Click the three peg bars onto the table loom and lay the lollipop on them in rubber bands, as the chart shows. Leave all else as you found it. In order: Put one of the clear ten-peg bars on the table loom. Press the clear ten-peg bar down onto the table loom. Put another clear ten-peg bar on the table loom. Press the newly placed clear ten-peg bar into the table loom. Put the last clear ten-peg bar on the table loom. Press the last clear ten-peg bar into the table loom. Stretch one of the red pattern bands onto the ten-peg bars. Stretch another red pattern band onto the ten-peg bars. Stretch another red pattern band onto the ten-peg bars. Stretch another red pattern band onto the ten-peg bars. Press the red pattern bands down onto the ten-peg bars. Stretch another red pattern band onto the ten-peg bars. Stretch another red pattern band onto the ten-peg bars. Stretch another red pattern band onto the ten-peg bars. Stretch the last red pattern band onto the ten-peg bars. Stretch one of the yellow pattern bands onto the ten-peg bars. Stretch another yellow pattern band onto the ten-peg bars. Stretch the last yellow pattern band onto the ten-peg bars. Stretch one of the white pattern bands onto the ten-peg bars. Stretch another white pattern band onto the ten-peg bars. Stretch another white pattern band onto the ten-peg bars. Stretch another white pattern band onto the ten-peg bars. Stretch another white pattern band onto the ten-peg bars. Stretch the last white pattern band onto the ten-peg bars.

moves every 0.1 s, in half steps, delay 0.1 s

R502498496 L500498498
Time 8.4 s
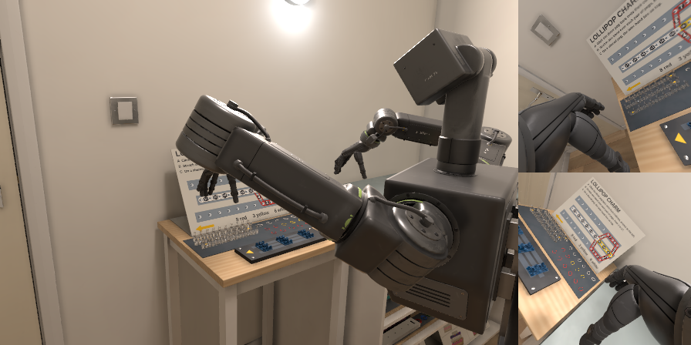C514 R576568537500600500423500564081t513490603i518589604m503590605r489590602l476588586e666540505 L476569474500600500577500436080t513510603i518411604m503411605r489410602l476412586e483518383

R502496498 L500496498
R502490498e498494502 L500490496e500492502
R500480498e498484502 L500480496e500482500
R500468496e498470502 L500468496e500470500
R500456496e498462502 L500458496e500460502
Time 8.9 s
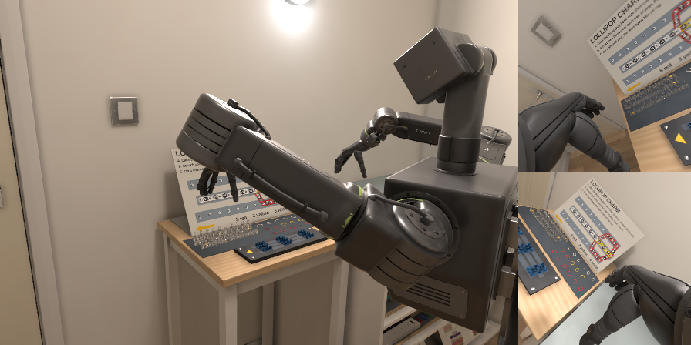C514 R576567537500600500423500564081t513490603i518589604m503590605r489590602l476588586e666539505 L476568474500600500577500436080t513510603i518411604m503411605r489410602l476412586e483517383

R502446496e498458504 L500446498e500452502
R502436496e496454506 L502436498e500446502
R500434496e496450504 L502434498e500442502
R500434498e496448504 L502436496e500442500
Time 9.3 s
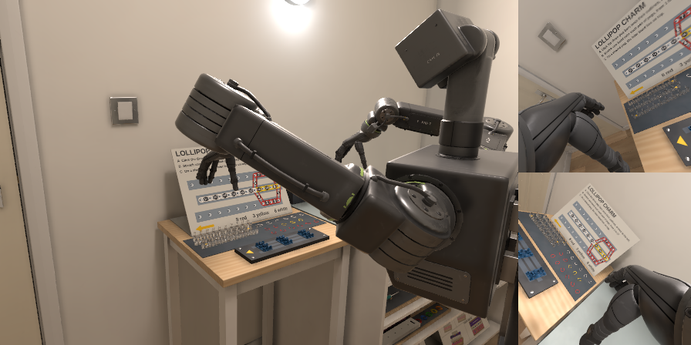C514 R576559537500600500423500564081t513490603i518589604m503590605r489590602l476588586e666532505 L476560474500600500577500436080t513510603i518411604m503411605r489410602l476412586e483509383

R500440498e498446502 L500440496e500444500
R502442498e498448502 L500444496e500446500
R502446496e500448500 L500446498e500448502
R502446496e498450502 L500446498e500448502
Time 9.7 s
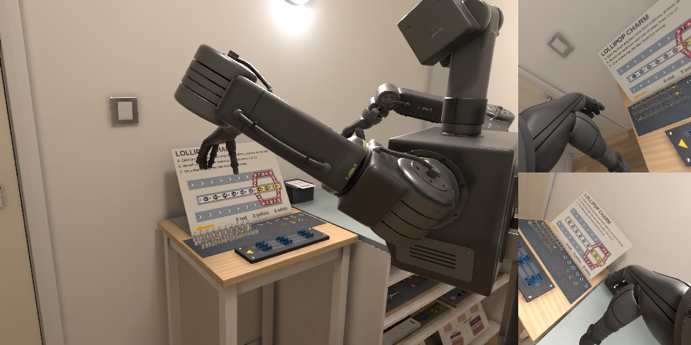C514 R576549537500600500423500564081t513490603i518589604m503590605r489590602l476588586e665522506 L476550474500600500577500436080t513510603i518411604m503411605r489410602l476412586e484500383

R500448496e498448502 L500448496e500448502
R500448496e498448502 L500448496e498448502
R500442496e498448502 L500442496e500446500
R502446496e500448502 L500446496e500448502
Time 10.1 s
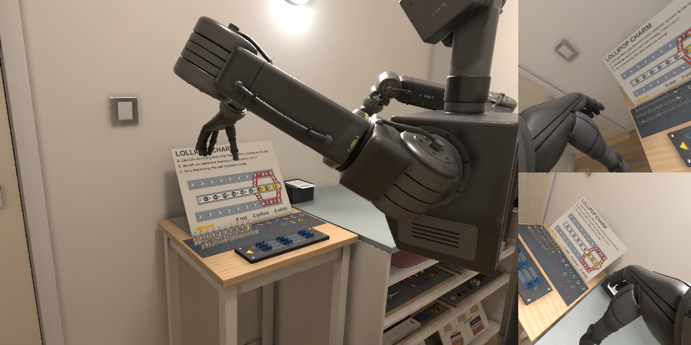C514 R576540537500600500423500564081t513490603i518589604m503590605r489590602l476588586e665513505 L476541474500600500577500436080t513510603i518411604m503411605r489410602l476412586e484491383

R502444496e498450502 L500444496e500448502
R502448498e500450502 L500448498e500448502
R502444498e498450502 L500446498e500448502
R502446496e498450502 L500448498e500448502
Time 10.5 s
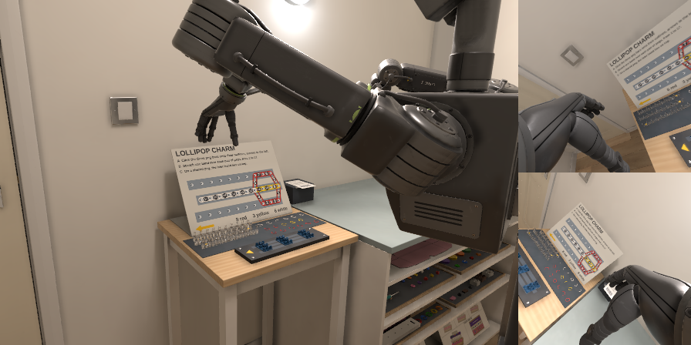C514 R576531537500600500423500564081t513490603i518589604m503590605r489590602l476588586e665505505 L476532474500600500577500436080t513510603i518411604m503411605r489410602l476412586e484482383

R502446496e498448502 L502446496e500448502
R500446496e498448502 L502444496e500448502
R500446496e498450502 L502444496e500448502
R502446496e498450502 L500446496e500450502
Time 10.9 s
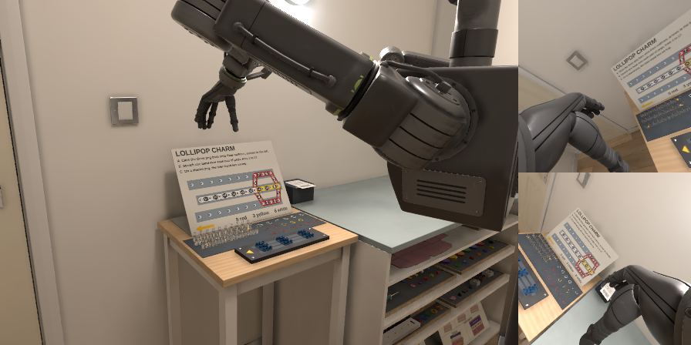C514 R576522537500600500423500564081t513490603i518589604m503590605r489590602l476588586e665496505 L476523474500600500577500436080t513510603i518411604m503411605r489410602l476412586e484473383

R502448496e500452502 L500450496e498450502
R502446496e500448502 L500448496e498448502
R500444496e498444502 L500444496e498446502
R502442496e498444502 L500442496e500444502
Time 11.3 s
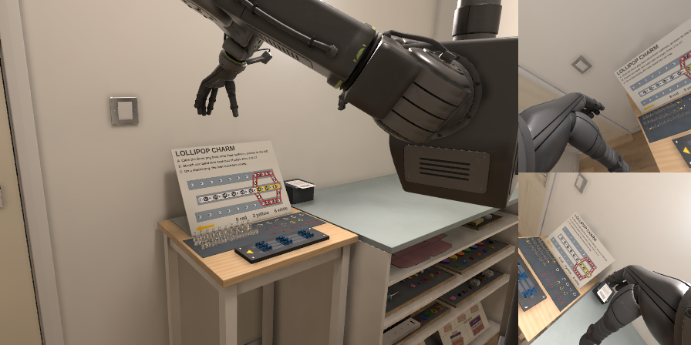C514 R576514537500600500423500564081t513490603i518589604m503590605r489590602l476588586e665487505 L476514474500600500577500436080t513510603i518411604m503411605r489410602l476412586e484464383

R502446496e500444500 L500446496e500446502
R502454496e500446500 L500454496e500448502
R502464496e500454500 L500464498e498458504
R502476498e500468500 L500476498e498472504
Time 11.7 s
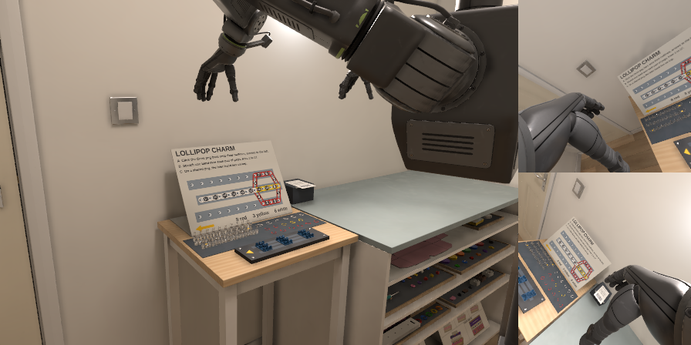C514 R576505537500600500423500564081t513490603i518589604m503590605r489590602l476588586e666477505 L476506474500600500577500436080t513510603i518411604m503411605r489410602l476412586e483455383

hold
L502494496
R502496496
hold
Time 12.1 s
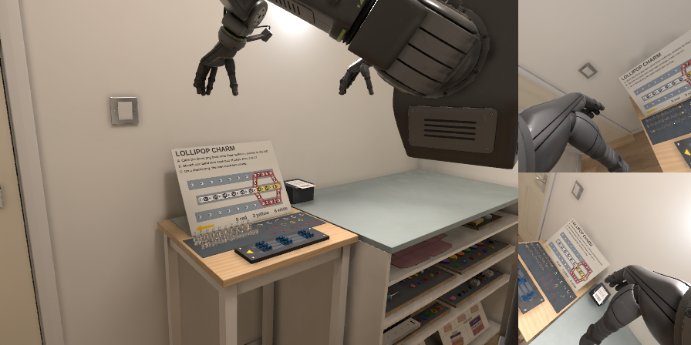C514 R576502537500600500423500564081t513490603i518589604m503590605r489590602l476588586e666473505 L476503474500600500577500436080t513510603i518411604m503411605r489410602l476412586e483451383

hold
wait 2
B502499504
B505498515
B510497528
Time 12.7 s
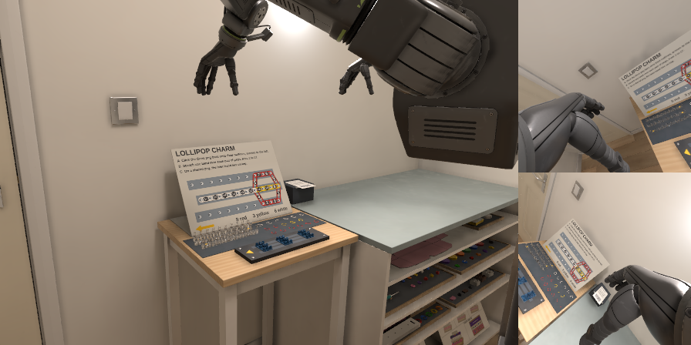C514 R575502537500600500423500564081t513490603i518589604m503590605r489590602l476588586e665473505 L476503474500600500577500436080t513510603i518411604m503411605r489410602l476412586e483451383

B515496541
B519495553
B523494563
B525493570
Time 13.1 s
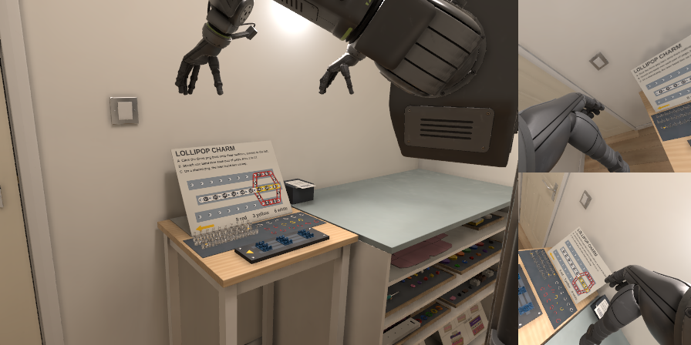C514 R556502539500600500416500555081t513490603i518589604m503590605r489590602l476588586e649473517 L464503465500600500584500445080t513510603i518411604m503411605r489410602l476412586e482451375

B527492575
B528492577
B528493576
B526493573
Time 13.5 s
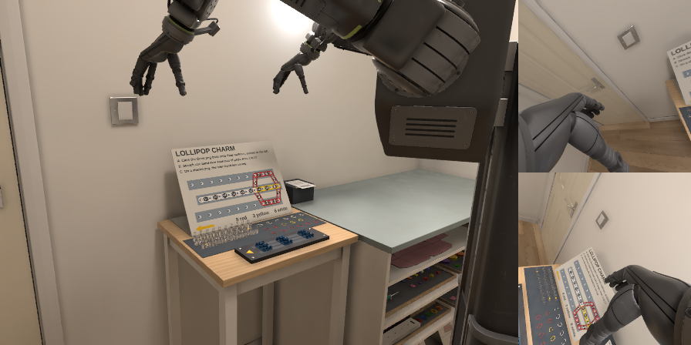C514 R520502536500600500407500536081t513490603i518589604m503590605r489590602l476588586e615473535 L446503444500600500593500464080t513510603i518411604m503411605r489410602l476412586e482451361

B524493568
B522494560
B518495550
B514496538
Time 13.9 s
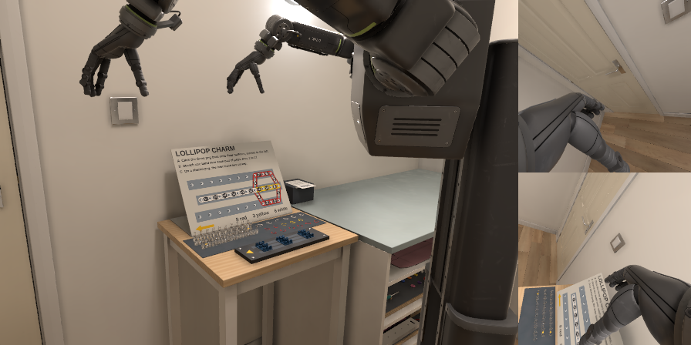C514 R486502527500600500401500516081t513490603i518589604m503590605r489590602l476588586e581473545 L432503422500600500599500484080t513510603i518411604m503411605r489410602l476412586e485451347

B509497525
B504499511
R506498498
hold
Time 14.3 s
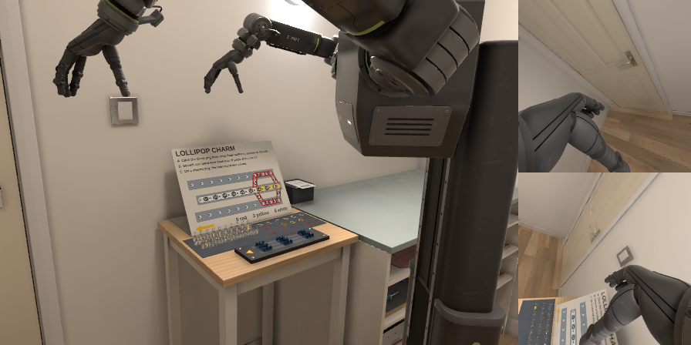C514 R473502521500600500400500508081t513490603i518589604m503590605r489590602l476588586e567472546 L428503412500600500600500492080t513510603i518411604m503411605r489410602l476412586e487451342

hold
hold
hold
hold
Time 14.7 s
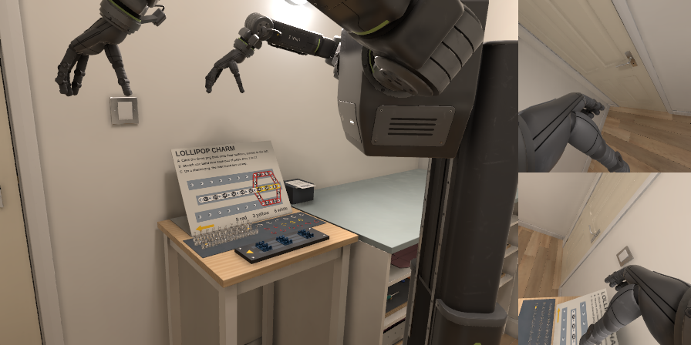C514 R474502521500600500400500508081t513490603i518589604m503590605r489590602l476588586e566473547 L429503412500600500600500492080t513510603i518411604m503411605r489410602l476412586e487451342

Ri499500500m500490501r500495501l500499500
Ri497500500m500463490r500472498l501485506
Ri496500500m501450470r501448478l504459500
Ri496500500m502461461r502452460l506447479
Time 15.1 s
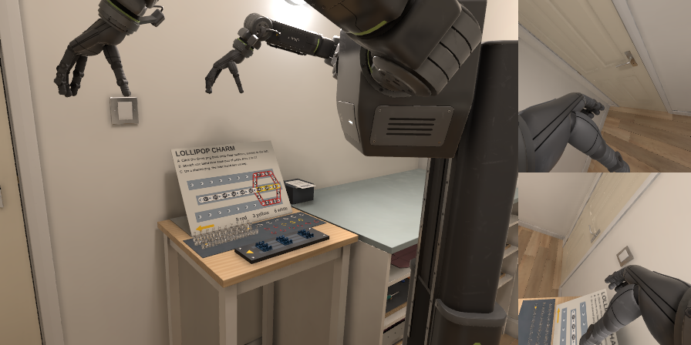C514 R474502521500600500400500508081t513490603i517589604m503577605r489582603l477585587e566473547 L429503412500600500600500492080t513510603i518411604m503411605r489410602l476412586e487451342

Rm502481469r501472457l504461462
Rl502484466
Rm500498494r501499492
Rm500500496r500500498
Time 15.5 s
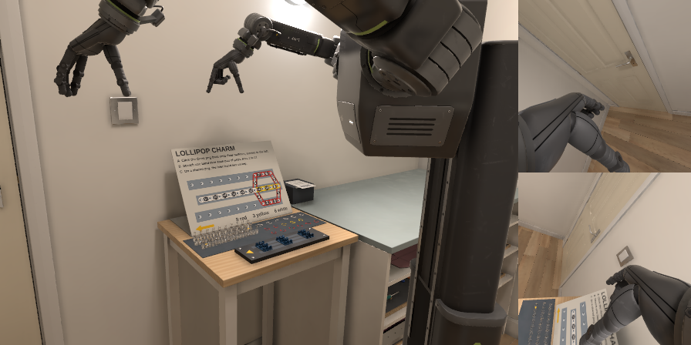C514 R474502521500600500400500508060t513489603i513588604m505537567r491534559l482532557e566473547 L429503412500600500600500492080t513510603i518411604m503411605r489410602l476412586e487451342

Rm500500497r500500498l501500498
R504500496496504500500r500500498
R500506494490510498500r500500498l500500498
R498512492482518496500
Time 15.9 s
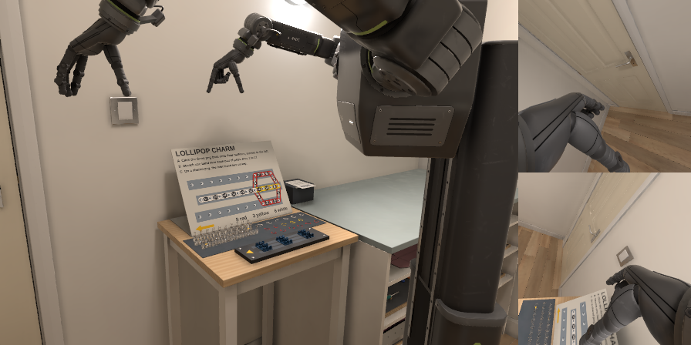C514 R474502521500600499400500509060t513489603i513588604m505537563r491534557l482533552e566473547 L429503412500600500600500492080t513510603i518411604m503411605r489410602l476412586e487451342

R494520488474528494500
R492528484464538493500l500500499
R490534482456548491500
R488540480448558489500e484520504
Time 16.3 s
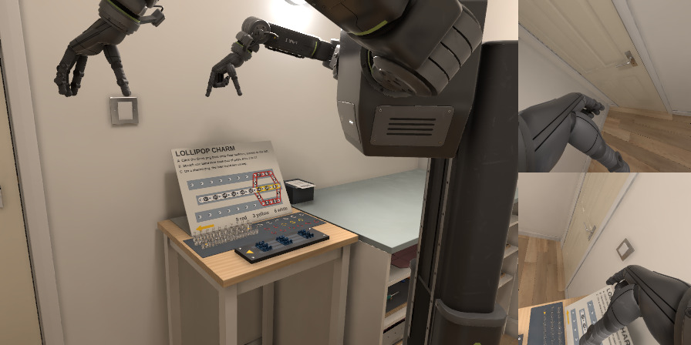C514 R473505519502599486403505522060t513489603i513588604m505537563r492534556l482533551e564475547 L429503412500600500600500492080t513510603i518411604m503411605r489410602l476412586e487451342

R486546480442568485500e482524504
R486554482436578481500e480530504
R484560482432588475500e480540504
R484566486428598471500
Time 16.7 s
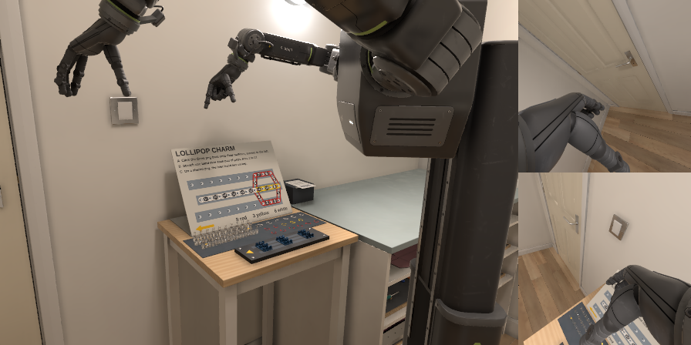C514 R470512515499589454418525551060t513489603i513588604m505536563r492534556l482533550e562479548 L429503412500600500600500492080t513510603i518411604m503411605r489410602l476412586e487451342

R486574488427606465500
R490580494427614459500
R494588498427620455500
R502594502429624449500e490560498 Le498502502
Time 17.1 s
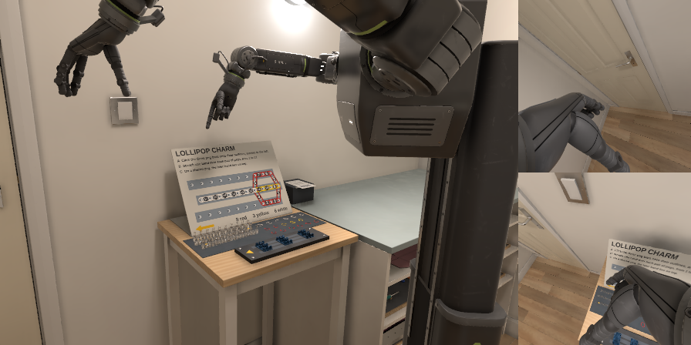C514 R466523512477565428463563568060t513489603i513588604m505536563r492534556l482533550e558486548 L429503412500600500600500492080t513510603i518411604m503411605r489410602l476412586e487451342

R510602506431630443500e492568496
R520608508435632437500e496572494
R530614510439634433500e500568492
R542616507445634429500e508560492
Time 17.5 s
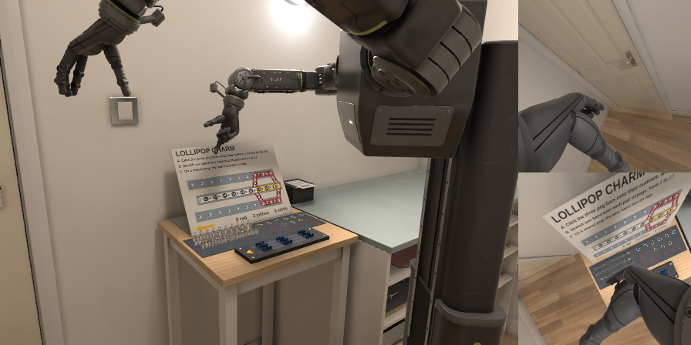C514 R465540514442548434530587538060t513489603i513588604m505536563r492534556l482533550e557495548 L429503412500600500600500492080t513510603i518411604m503411605r489410602l476412586e487451342

R554614505449632425500e512560490
R564610501455628423500e514558488
R572606497459624421500e516558486
R578598493465618423500e520552486
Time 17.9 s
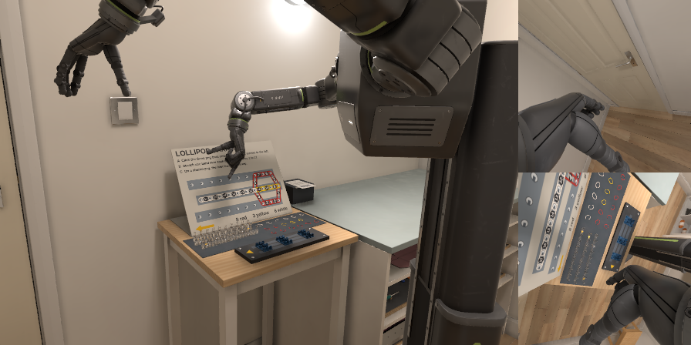C514 R472559516427562469569567471060t513489603i513588604m505536563r492534556l482533550e559505547 L429503412500600500600500492080t513510603i518411604m503411605r489410602l476412586e487451342

R580590491469610422500e522546486
R580580487473602426500e522542486
R578570483477592430500e522538486
R572560481481584434500e522534486
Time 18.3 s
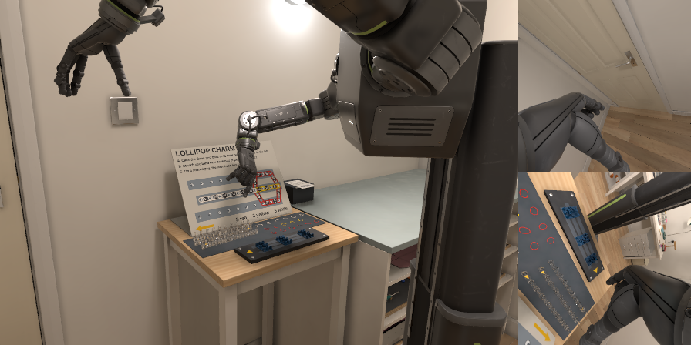C514 R485576516450587496553527420060t513489603i513588604m505536563r492534556l482533550e563512544 L429503412500600500600500492080t513510603i518411604m503411605r489410602l476412586e487451342

R566548481485572442500e518528488
R556538483487562448500e516522490
R548530485489550458500e514518492
R538522487491538466500e510516492
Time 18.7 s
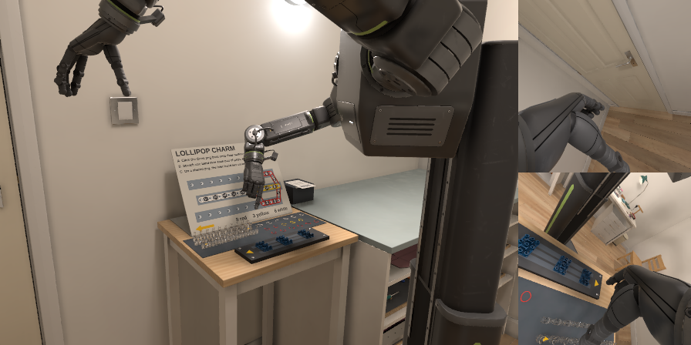C514 R497586513483599502518505402060t513489603i513588604m505536563r492534556l482533550e567517542 L429503412500600500600500492080t513510603i518411604m503411605r489410602l476412586e487451342

R526514490496528476500
R516508492498516486500
R508502496
hold
